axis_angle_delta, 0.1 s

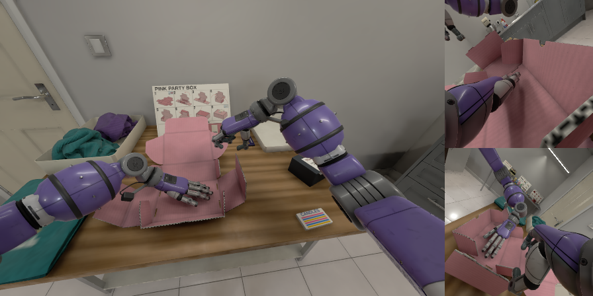R 575 -86 173, 14 14 -98, 5 99 15, 27, tips 16 18 107, 16 76 108, 6 44 74, -10 40 66. L 528 91 -19, 2 -6 -100, 0 100 -6, 30, tips 56 -104 74, 27 -142 98, 4 -155 100, -18 -144 98. Base. Camera 190 -12 462, 80 -11 -59, -13 -99 0

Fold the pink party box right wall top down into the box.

right position: 0.6 0.4 -0.7; rotation: -0.33 -0.94 0.02 2.6; gripper: 1.7; thumb: 0.1 0.6 0.0; index: 0.1 -0.7 0.0; middle: 0.0 0.0 0.1; ring: 0.0 0.0 0.0
left position: -0.3 0.6 -1.6; rotation: 0.97 0.23 -0.02 5.6; gripper: 1.5; index: 0.1 0.6 0.7; middle: -0.1 2.5 2.1; ring: 0.0 0.1 0.2
base: 0.0 0.0 0.0
